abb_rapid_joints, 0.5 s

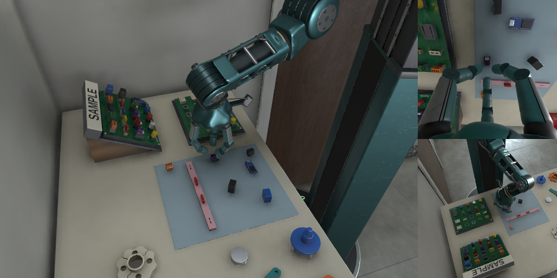R joints -37 1 79 -30 -106 -50, 304 105 818, 0 0 -100, 8 100 0, 21, tips 0 -19 153, 16 9 152, -16 9 152. Torso joints 839. Base. Camera 275 686 1370, 5 -74 -67, -100 -6 0
MoveAbsJ [-37.3,0.6,78.7,-29.9,-106.0,-49.9], vmax, fine, tool0;
g_MoveTo 21.2;
Set_thumb [0.0,-19.4,152.8];
Set_index [16.2,9.4,152.4];
Set_middle [-16.0,9.3,152.4];
Set_torso [838.6];
Set_base [0.0,0.0,0.0];

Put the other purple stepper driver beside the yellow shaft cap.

MoveAbsJ [-37.5,2.0,69.6,-28.8,-99.8,-45.4], vmax, fine, tool0;
g_MoveTo 21.6;
Set_thumb [0.0,-19.5,152.8];
Set_index [16.4,9.3,152.3];
Set_middle [-15.7,9.6,152.4];
Set_base [0.1,0.0,0.0];
